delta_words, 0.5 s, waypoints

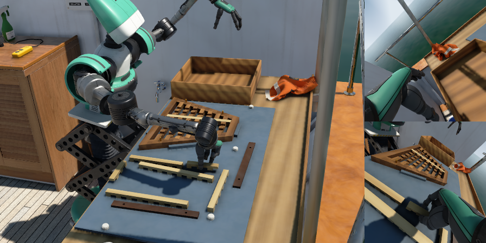R 21 787 1144, -13 99 3, 24 0 97, 0, tips 15 33 125, 21 62 125, 6 34 76, -13 63 122, -19 33 63. L 187 576 2001, 0 100 0, -95 0 32, 96, tips 15 12 123, 21 -106 124, 4 -106 125, -12 -107 122, -28 -104 102. Base. Camera 1677, -3 48 88, 100 6 0

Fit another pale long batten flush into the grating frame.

R left 3 up 45 away 29 tipaway 0 open 1t500507498i500494499m500500501r500499500l500500500 L right 0 B500500500
